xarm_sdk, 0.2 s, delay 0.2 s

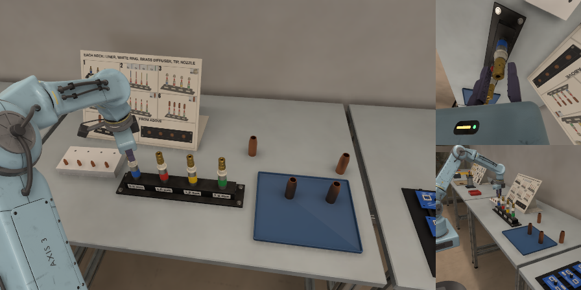R 607 122 147, 0 -1 -100, 89 46 0, 30. Base. Camera 48 -173 717, 71 6 -70, 6 -100 -3
arm.set_servo_cartesian([607.2, 121.9, 147.2, -179.8, 0.3, 117.6])
arm.set_gripper_position(359)
base.move(0.0, 0.0, 0.0)

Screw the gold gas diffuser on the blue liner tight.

arm.set_servo_cartesian([596.7, 129.2, 146.5, -180.0, -0.2, 170.0])
base.move(0.0, -0.1, 0.0)
